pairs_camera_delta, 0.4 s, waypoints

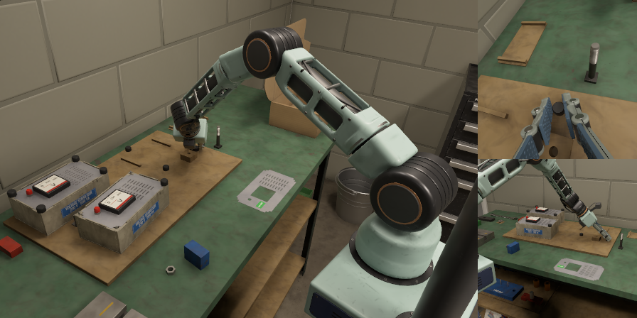R -145 -49 1287, -1 24 97, 100 7 -1, 19. Base. Camera 691, 5 -84 -53

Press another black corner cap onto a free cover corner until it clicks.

position x=+0 y=-4 z=-4 grip=-19
